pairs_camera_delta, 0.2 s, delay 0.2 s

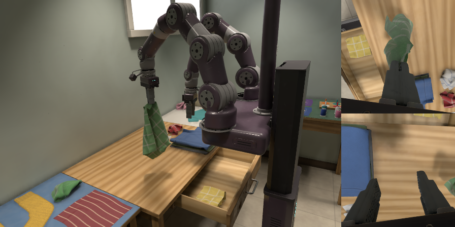R 112 6 1267, 0 97 25, -34 24 -91, 57. L -95 -60 1096, 7 94 33, -54 -24 81, 2. Base. Camera 1485, -7 -94 -32

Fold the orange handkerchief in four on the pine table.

R: position x=-21 y=+15 z=-6 rotation rx=-4.7 ry=-14.6 rz=+0.1 grip=-1 | L: position x=-6 y=+12 z=+0 rotation rx=+0.9 ry=+12.1 rz=+4.4 grip=-2 | base forward=+0 left=+0 turn_left=+0.0
